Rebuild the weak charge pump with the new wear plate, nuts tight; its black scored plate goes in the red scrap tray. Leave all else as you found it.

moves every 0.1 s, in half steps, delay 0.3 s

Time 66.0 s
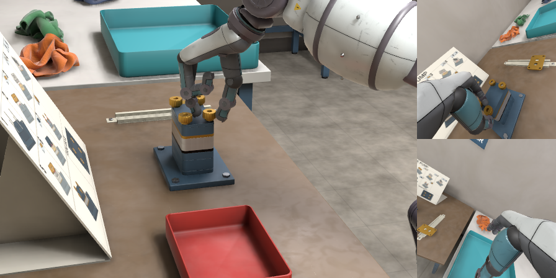C524 R517538702500600500401500488119t521486652i530630654m506630655e634481777 L503615542500600500589500455014t520467653i523418655m509447584e620580468

L500498503500592497500m500499503
L500498503500596497500
L500500503500602497500
L500500503500606497500t500498500i500502500
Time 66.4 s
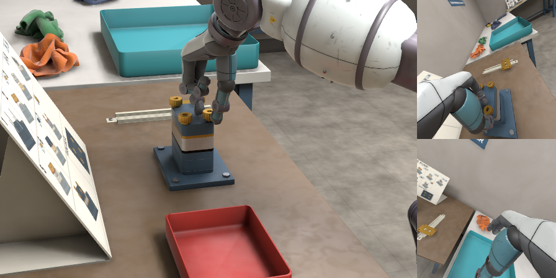C524 R517538702500600500401500488119t521486652i530630654m506630655e634481777 L503616542499600499548500413015t521467653i523417655m509446591e611576469

L501498504500608497500t500496500i500504500
L502498503499602496500t500496500i500504500
L501498502498586497500t500499500i500504500e424466546
L501498502498562497500t500502500i501504500e444454523
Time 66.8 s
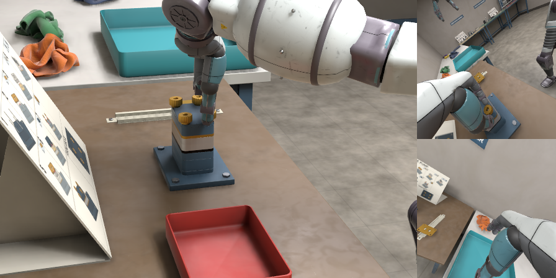C524 R517538702500600500401500488119t521486652i530630654m506630655e634481777 L503616543498600500488500401015t521467653i523417655m509446593e599574476

L501498502498532497500i501504500e466458506
L500498500499504498500t500495499i500503499e490468490
L500500497499478498500t501488497i501509497m500500497e510482477
L500498497500454500500t501484496i502513496m500501496
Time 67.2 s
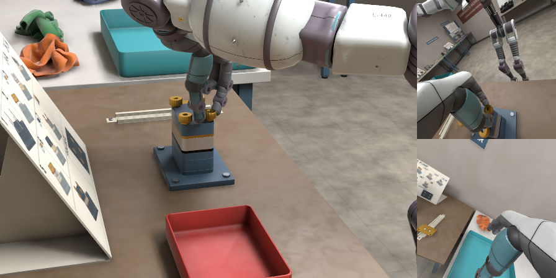C524 R517539702500600500401500488119t521486652i530630654m506630655e634481777 L504616543499600501431500427011t521466653i524422655m509446593e583565485

L499500498500430500500t502484496i502514495m500500496
L499498498501414502500m500500496
L500498497501408502500t503485496i502514495m500500496
L500498497501408502500i502514496m500500496
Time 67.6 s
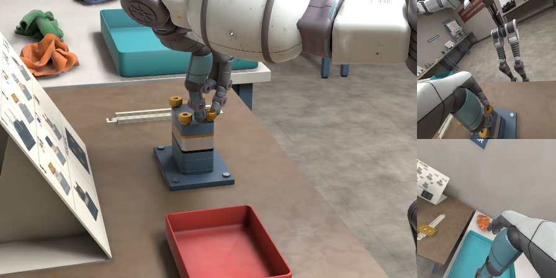C524 R517539702500600500401500488119t521486652i530630654m506630655e634481777 L503616543500600500447500415007t520463653i524424654m509446589e588564479

L500498497501406502500m500500496
L500498497502406503500
L500498497502408503500m500500496e576512464
L502498499502408503500e570546489
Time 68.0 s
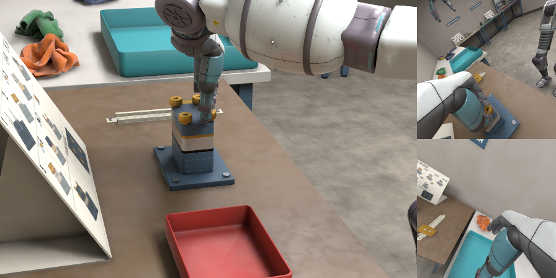C524 R517538702500600499401500488119t521486652i530630654m506630655e634481778 L503616543501600499501499400007t520463653i524424654m509446585e599567471

L502498499501410504500e564576514
L502500499501414504500t502490498i501509498m500499499e549570520
L502498499500428503500t501498500i500502500m500500501
L501498502500446503500t501500500i500499500
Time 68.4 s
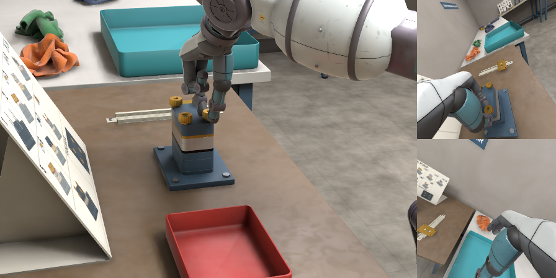C524 R517538702500600500401500488119t521486652i530630654m506630655e634481778 L503616542501600500568499427008t520463653i524425654m509446580e616575466

L501500502500472503500t501500500
L500500500498490501500t501500499i500499499
Lt501500500
Lt501502500i500497500
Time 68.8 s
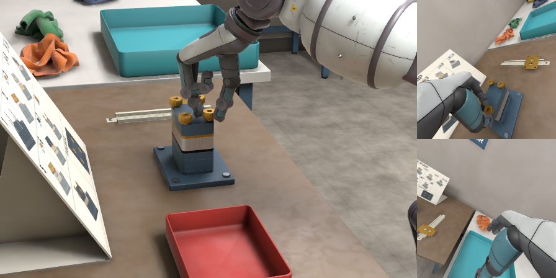C524 R517538702500600500401500488119t521486652i530630654m506630655e634481778 L503615542501600500592500461010t519465653i524423655m509446581e620581468

L498498501500508500500t501502500
L498500501500530500500
L500500500500554500500
L500500500500574500500m500500501
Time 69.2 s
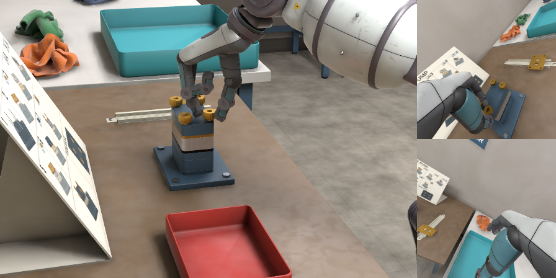C524 R517538702500600500401500488119t521486652i530630654m506630655e634481777 L503615542500600500594500465013t520467653i524421654m509446581e620581468

L500500500502586499500t500499500i499498500m500500506
L498500501502590499500i499497500m500500508
L500498503502592499500t501500500m500500507
L500500503500598497500m499500506
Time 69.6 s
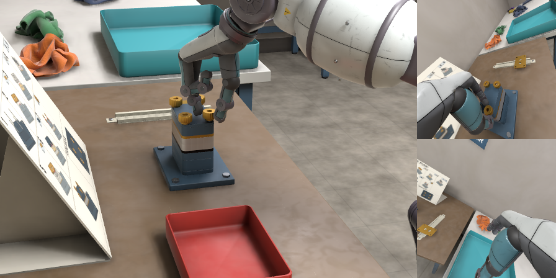C524 R517538702500600500401500488119t521486652i530630654m506630655e634481777 L503616542500600499572500430014t521468653i524420654m509446582e616576467

L498498504500604497500m499500503
L501498504500606497500t500497500i500502500m500500503
L501498504500608497500t500496500i500504500
L501500504498600497500
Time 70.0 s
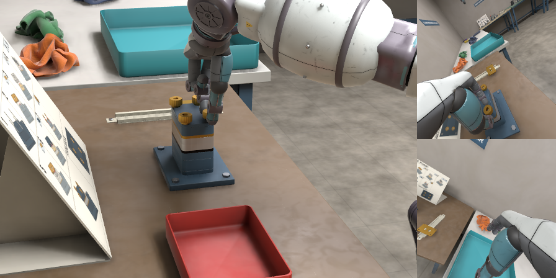C524 R517538702500600500401500488119t521486652i530630654m506630655e634481777 L503616542499600500512500401015t521467653i523417655m509446591e602574473

L500498503498582497500t500497500i500504500e426462542
L501498502498556497500t500502500i501504500e449454519
Li501504500e471460502
L502498499499498498500t500497499i500502499e493470488
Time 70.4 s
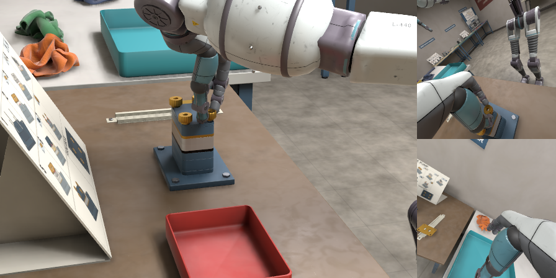C524 R517538702500600500401500488119t521486652i530630654m506630655e634481777 L503616543498600501450500413011t521465653i523420655m509446593e589571482

L500500497499474498500t501490498i501508497m500500497e513486477
L499500498500450500500t502484497i502513496m500501496
L499500498500426500500t502485496i503515495m500501496
L499498498500412500500i502514496m500500496
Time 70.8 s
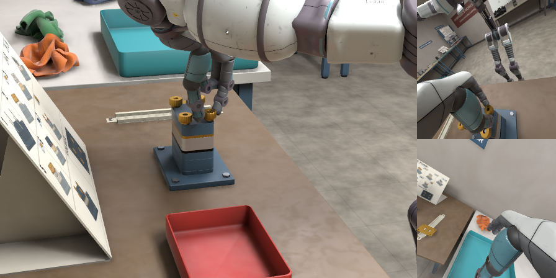C524 R517539702500600500401500488119t521486652i530630654m506630655e634481777 L504615543500600500433500425010t521465653i524423654m509446593e584562482

L500500497501408502500t503485496m500500496
L500500497502406503500m500500496
L500498497502406503500m500500496
L500498497502408503500
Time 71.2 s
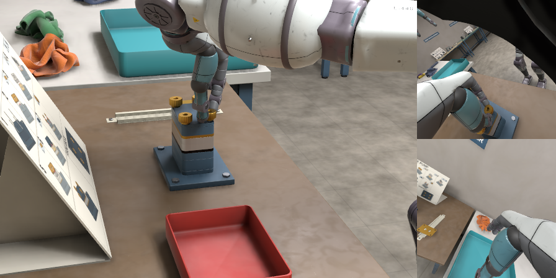C524 R517539702500600500401500488119t521486652i530630654m506630655e634481778 L503616543501600499479499402007t520463652i524424654m509446587e596566473

L500500497502410503500m500500496e570514466
L502498499502410503500e567548491
L500500500502410503500e561588523
L500500500501414504500t502492498i501508498m500499500e549596540
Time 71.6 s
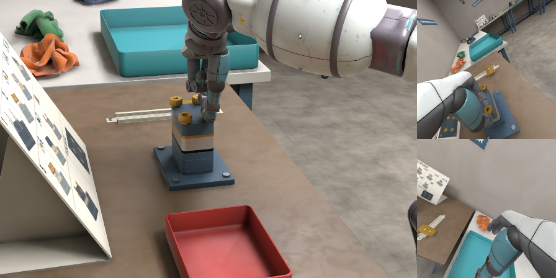C524 R517538702500600499401500488119t521486652i530630654m506630655e634481778 L503615542501600499543499410007t520463653i524424654m509446583e611567464

L502500499500428503500t501499500i500501500m500500501
L500498500498450501500t501500500i500499500
L500498500498476501500t501501500
L500500500i500499500m500500501
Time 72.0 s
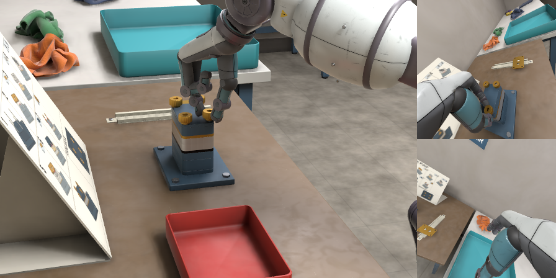C524 R517538701500600500401500488119t521486652i530630654m506630655e634481778 L503615542501600501584500445007t520463653i524424654m509446580e619580468

Lt501500500
Lt501502500i500497500
L500500500498510501500i500498500
L500500503500534500500
